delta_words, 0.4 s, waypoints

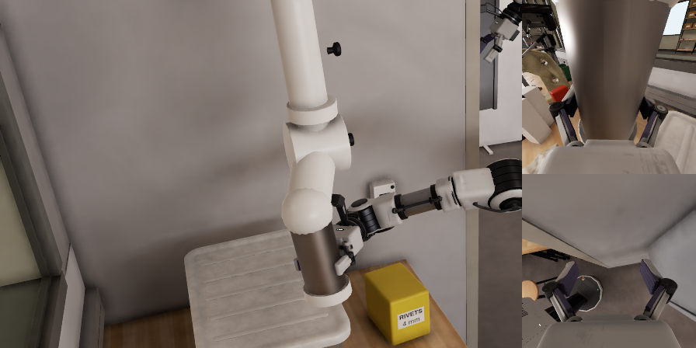R 597 682 2014, -64 76 -8, -4 7 100, 96. L 7 777 1125, -56 -2 -83, -82 15 55, 85. Camera 2202, -6 44 90, 99 14 0

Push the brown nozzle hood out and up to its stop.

R right 1 tipaway 0 L right 11 up 58 near 54 tipnear 18 tipright 4 close 10
